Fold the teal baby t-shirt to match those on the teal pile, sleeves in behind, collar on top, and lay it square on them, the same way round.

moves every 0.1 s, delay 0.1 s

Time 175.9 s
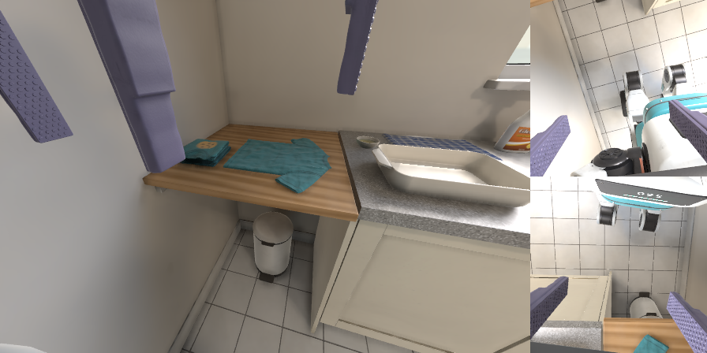C532 R530505276499600501407499538128e567469218 L467516281500600500593500463128e402484273 E522532

hold
R500498500 L500498500
R500493500e500493500 L500493500e500493500
R500486500e500485500 L500486500e499485500
R500480500e500480500 L500480500e500480500
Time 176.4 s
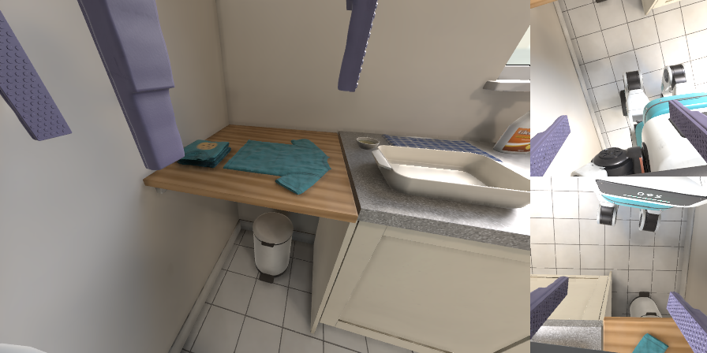C532 R530505276499600501407499538128e567470218 L467515281500600500593500463128e402485273 E522532

R500476500e499480501 L500476500e501479500
R500475500e498480502 L500475500e502478500
R500478500e499480501 L500478500e501479500
R500481500e500480500 L500481500e500480500
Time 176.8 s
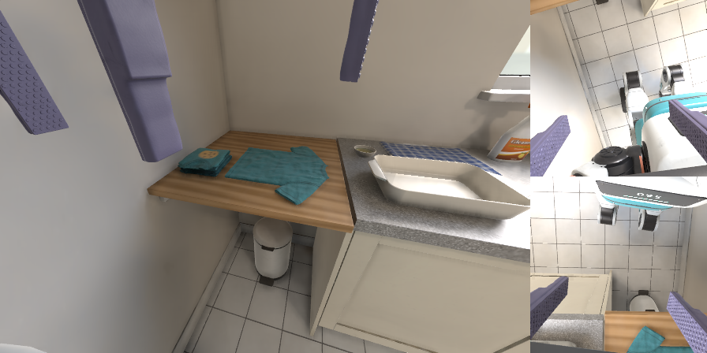C532 R530503276499600501407499538128e566469219 L467514281500600500593500463128e402483273 E522532

R500481500e501480500 L500481500e500481500
R500481500e501480500 L500481500e500480500
R500480500e500480500 L500480500e500480500
R500481500e500480500 L500481500e500480500
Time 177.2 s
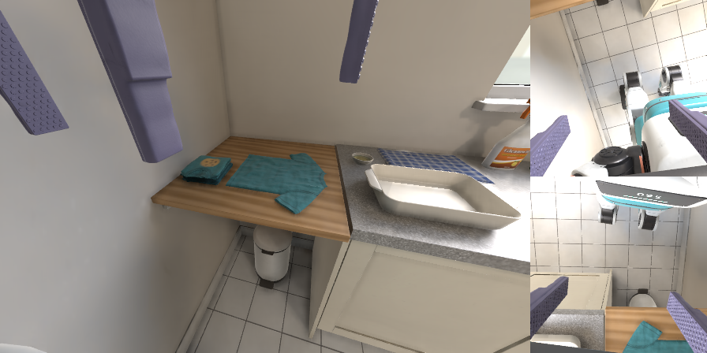C532 R530504276499600501407499538128e566470219 L467514281500600500593500463128e402485273 E522532

R500481500e500480500 L500481500e500480500
R500480500e500480500 L500480500e500480500
R500481500e500480499 L500481500e499481500
R500486500e502480498 L500486500e498482501
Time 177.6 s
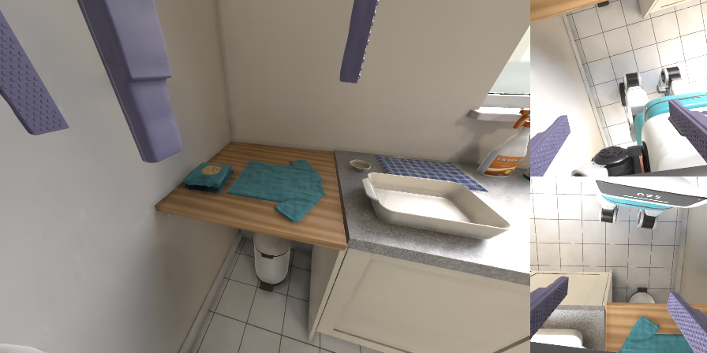C532 R530504276499600501407499538128e566469219 L467514281500600500593500463128e402484273 E522532

R500493500e503487498 L500493500e498489501
L500499500
hold
hold
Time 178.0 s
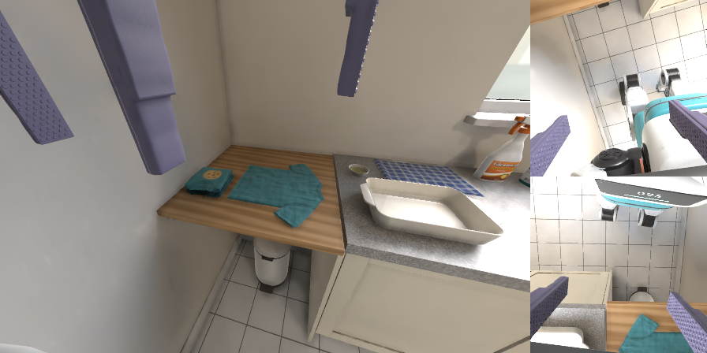C532 R530505276499600501407499538128e567469218 L467516281500600500593500463128e401484273 E522532

hold
B500500499
B502500490
B506500476
B510500460
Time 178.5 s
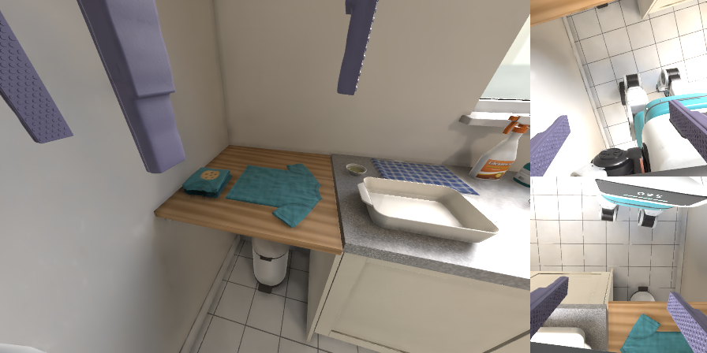C532 R530505276500600501407499538128e567469219 L467516281500600500593500463128e401484272 E522532

L502500501 B513499447
B516499438
R501500499 B517499433
R501500500 B517499433
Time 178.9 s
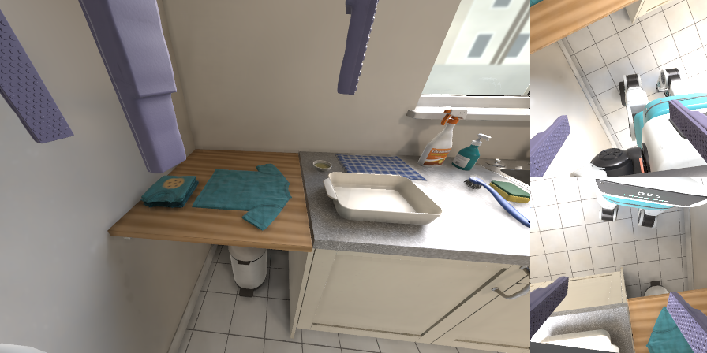C532 R530505276499600501407499538128e566469219 L467516281500600500593500463128e400484270 E522532

B516499436
B514499443
B511499454
B507500468
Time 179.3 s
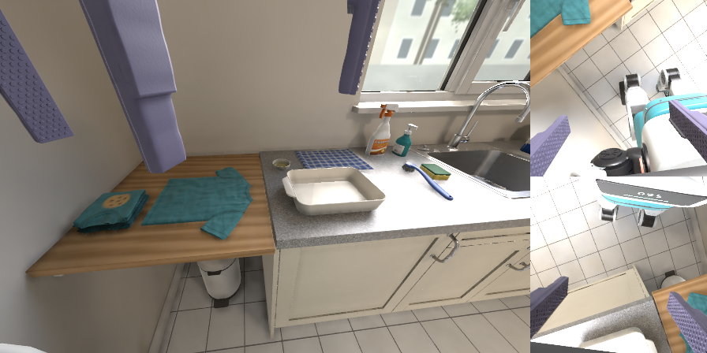C532 R531505276499600501407499538128e567469218 L467516281500600500593500463128e402484273 E522532

B503500484
R498500500 B505500497
B515500501
L500500502 B529500501
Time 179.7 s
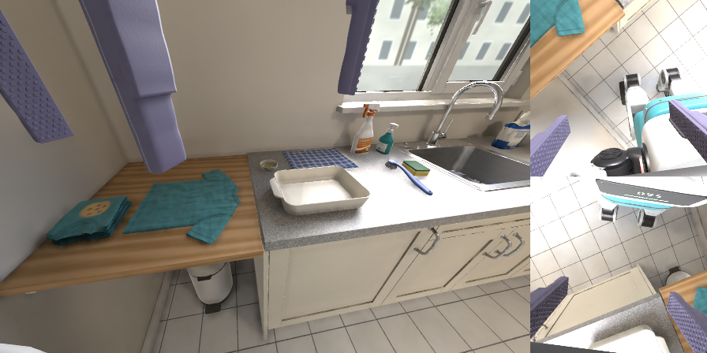C532 R530505276499600501407499538128e567469219 L467515281500600501593500463128e402484274 E522532

B542500500
B552500500
R500500501 B557500500
B557500500
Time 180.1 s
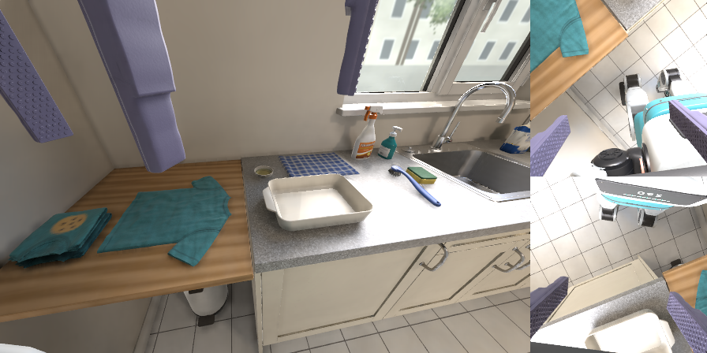C532 R530505276499600501407499538128e567469218 L467515281500600500593500463128e402484273 E522532

B553500500
B546500500
B535500500
B522500500
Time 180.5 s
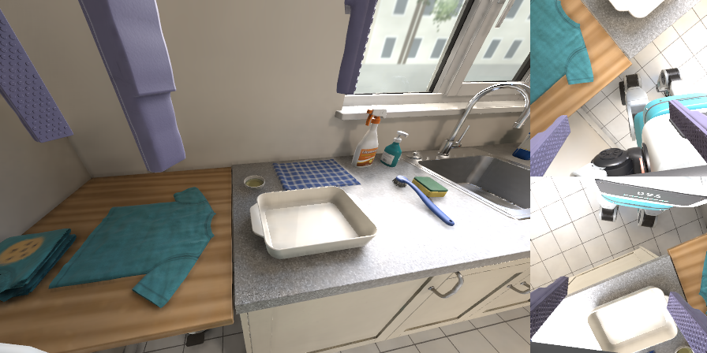C532 R530505276499600500407499538128e567469218 L467516281500600500593500463128e401484273 E522532

B508500501
B500500507
B500500516
B503500527
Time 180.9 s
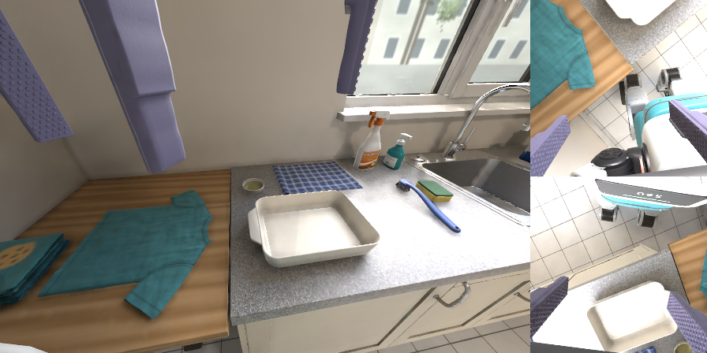C532 R530505276499600501407499538128e567469219 L467515281500600500593500463128e402484274 E522532

L500501502 B505500537
B506500546
B507501554
B508501561
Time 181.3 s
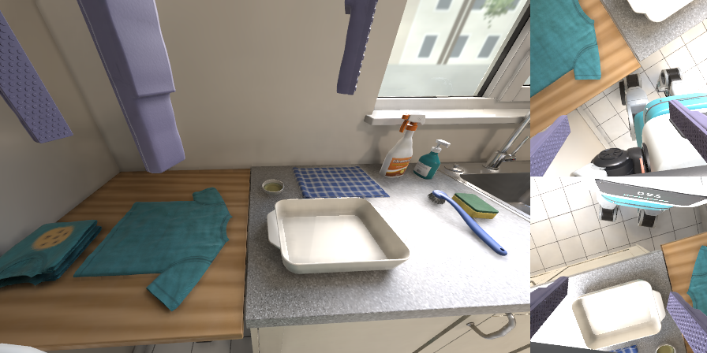C532 R530505276499600501407499538128e567469216 L467516281500600500593500463128e403484275 E522532

R499500501 B509500567
B509500572
L500500499 B509501576
B509501577
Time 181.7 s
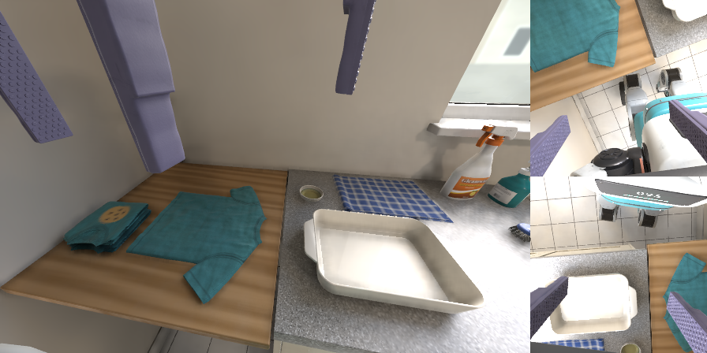C532 R530505276499600501407499538128e567469218 L467516281500600500593500463128e401484273 E522532

B510501577
B510500575
B509500572
B508501568
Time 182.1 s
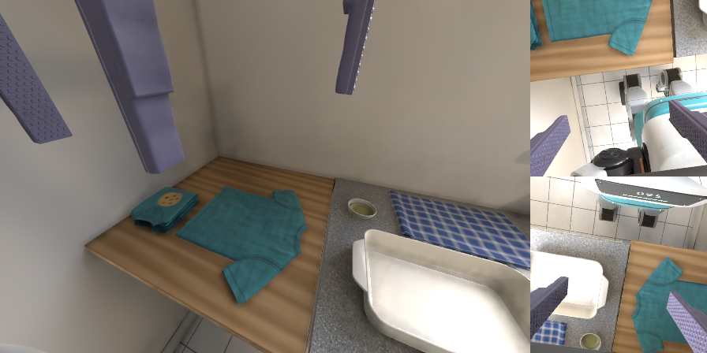C532 R530505276499600501407499538128e567469218 L467516281500600500593500463128e401484273 E522532

B507501563
B507500556
B506500548
B505500539
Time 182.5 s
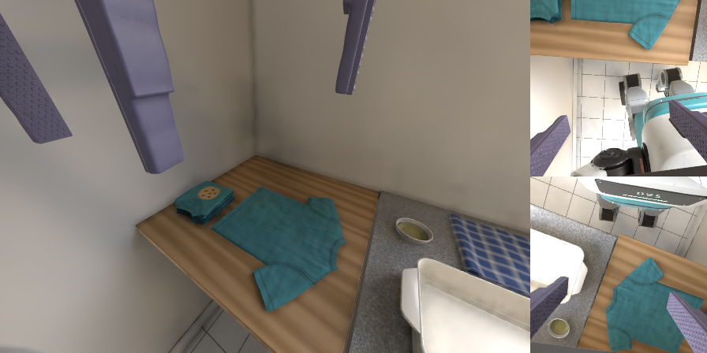C532 R530505276499600501407499538128e567469218 L467516281500600500593500463128e401484273 E522532

B504500529
B502500519
B501500508
R501500499 L501499500
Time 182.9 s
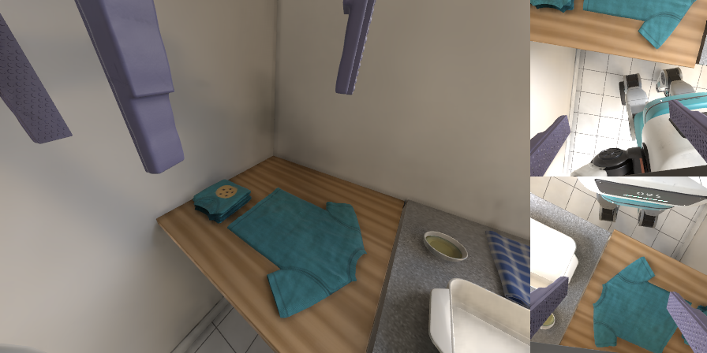C532 R530505276499600501407499538128e567469218 L467516281500600500593500463128e402484274 E522532

hold
hold
hold
hold
E492513
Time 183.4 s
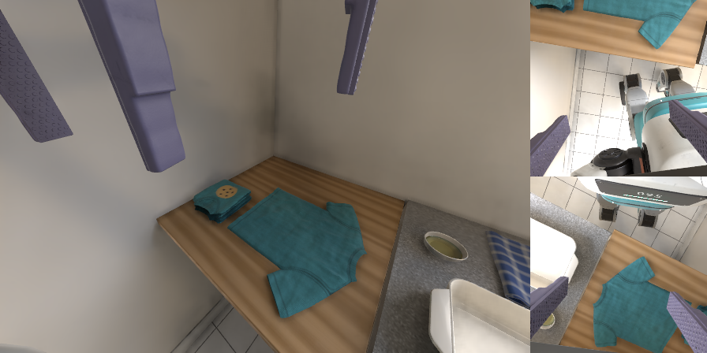C532 R530505276499600501407499538128e567469218 L467515281500600500593500463128e402484273 E522532

E477537
E463559
E459565
E470548
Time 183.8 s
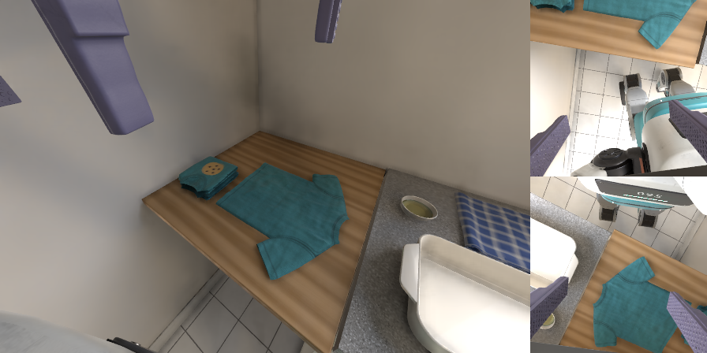C543 R524500281499600501403499526128e567464228 L461511278500600500597500475128e396479262 E515543

hold
hold
hold
hold
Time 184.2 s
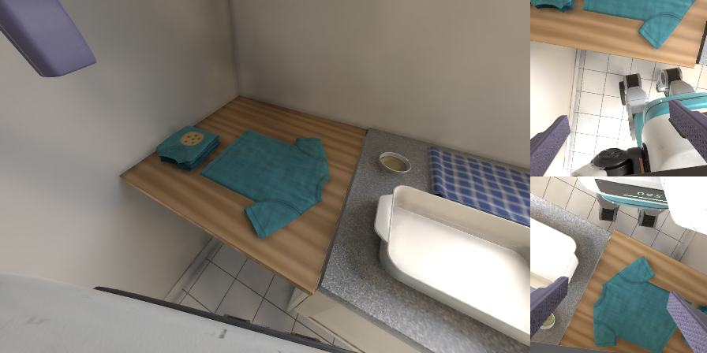C549 R521498283499600501402499521128e567462233 L458509277500600500598500480128e395477258 E512549

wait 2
R500501502500502500460 L500502502500499500460
R500502505500504500460e502502506 L500505504500497500460e498504506
R500503507500505501460e503503509 L500508507500496500460e498506509
R500504509500506501500e502503508 L499509508500496500500e497506509
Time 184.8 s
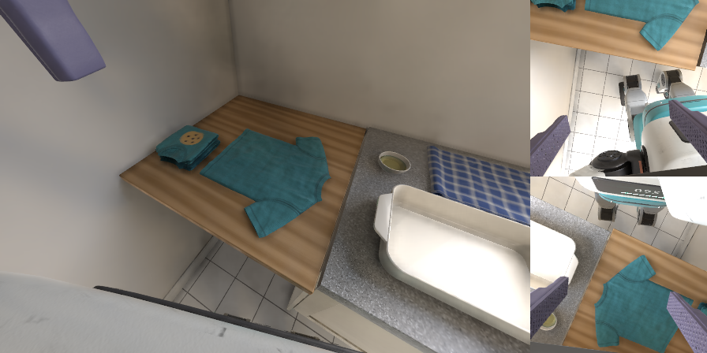C549 R521499285499600501403499525124e567463234 L458510278500600500599500483120e394478259 E512549

R499505509500508501460 L499510508500495500460e497507511
R499506509500509501460 L500511510500494500460e497508513
R499507510500510500460 L500513511500494500460e497508510
R499508512500510500460 L500514512500493500475
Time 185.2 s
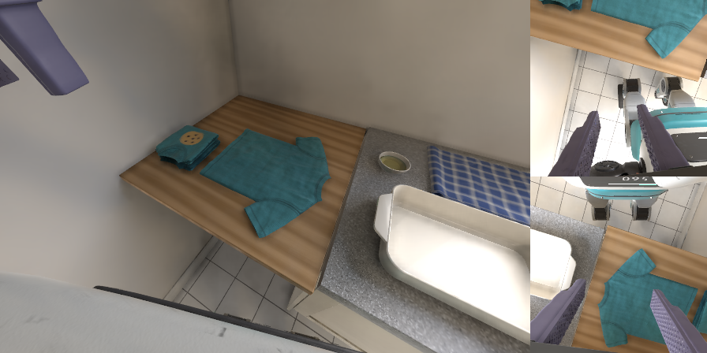C549 R520502289498600500407498537073e568464237 L458515282500600500600500491038e393481264 E512549

R498509512500511501466e502503508 L499515513500492500500
R498511512500512501500e505504510 L499516514500492500500
R498512512500513501500e503504508 L499517515500491500500
R496513511500514502500e500503504 L499518515500491500500
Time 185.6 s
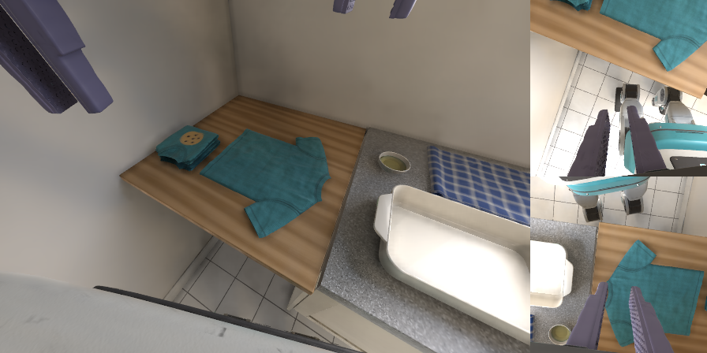C549 R519507295496600501417497555029e567465241 L457523289500600500600500505024e391484267 E512549

R496515510501514501500e499502502 L499519516501491500500
R496516510501514501500e502503505 L500519517501490500500
R495517511500515502500e504504509 L499519517500490500500
R495518511500516502500e503503508 L499520518500490500500
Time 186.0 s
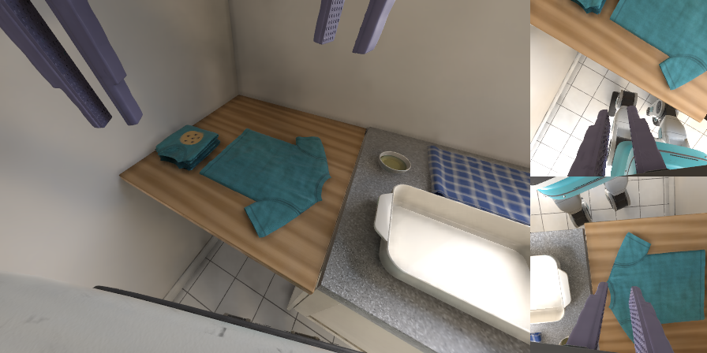C549 R518513299495600502429495570029e568466243 L457530295500600500598500518024e391486269 E512549

R495519509500516501500e503503507 L499521518500489500500
R494520507500516501500e504504507 L499521518500489500500
R494521507500516502500e503504506 L499521518501489500500
R494522507500516502500e503504506 L499521519501489500500
